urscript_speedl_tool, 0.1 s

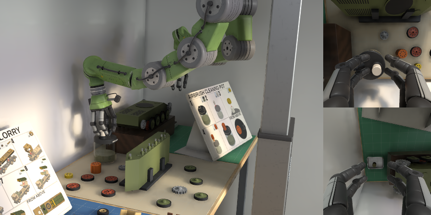R 102 415 2164, 0 100 0, -36 0 -93, 50, tips 18 -33 147, 18 33 147, -18 33 146, -18 -33 147. L -202 507 1663, 20 98 -6, -38 2 -92, 34, tips 19 25 147, 18 -25 147, -18 -25 147, -18 26 147. Base. Camera 639, 1 24 97, 100 -4 0

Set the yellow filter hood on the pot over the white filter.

speedl(in_tool([0.000, 0.000, 0.000, 0.00, 0.00, 0.00]), a=5) # right
rq_move(154) # right
set_thumb([0.000, 0.000, 0.000]) # right
set_index([0.000, 0.000, 0.000]) # right
set_middle([0.000, 0.000, 0.000]) # right
set_ring([0.000, 0.000, 0.000]) # right
speedl(in_tool([0.016, 0.000, -0.093, -0.02, -0.01, 0.09]), a=5) # left
rq_move(171) # left
set_thumb([0.000, 0.000, 0.000]) # left
set_index([0.000, 0.000, 0.000]) # left
set_middle([0.000, 0.000, 0.000]) # left
set_ring([0.000, 0.000, 0.000]) # left
set_base([0.000, 0.000, 0.00])
